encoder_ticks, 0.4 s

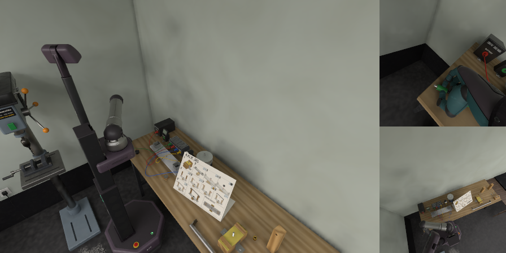R joints -63 80 14 100 45 -47 0, 235 431 -4, -5 16 -98, 94 33 0, 0, tips 17 35 105, 19 57 108, 7 44 66, -10 40 59, -21 40 53. Torso joints 859. Base. Camera -173 -1129 1229, 50 65 -57, 78 -62 -3
1333,2953,2206,3189,2560,1517,2050,0,17,35,105,19,57,108,7,44,66,-10,40,59,-21,40,53,859,0,0,2048

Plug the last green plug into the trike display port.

1344,2914,2212,3227,2584,1491,2072,0,20,56,93,23,36,93,7,45,63,-10,41,57,-21,41,51,859,0,0,2048
